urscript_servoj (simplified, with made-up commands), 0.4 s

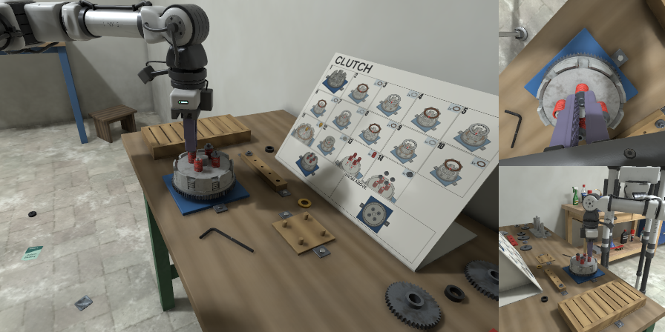R joints -36 91 86 127 -94 -93 160, 576 -179 106, -1 0 -100, 95 31 -1, 9. Torso joints 621. Base. Camera 71 -459 392, 83 25 -51, 31 -95 5
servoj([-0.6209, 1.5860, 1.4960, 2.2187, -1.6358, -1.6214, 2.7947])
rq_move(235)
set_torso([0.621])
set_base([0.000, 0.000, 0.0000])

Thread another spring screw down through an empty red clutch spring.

servoj([-0.6175, 1.5848, 1.4954, 2.2191, -1.6280, -1.6268, 2.8560])
rq_move(211)
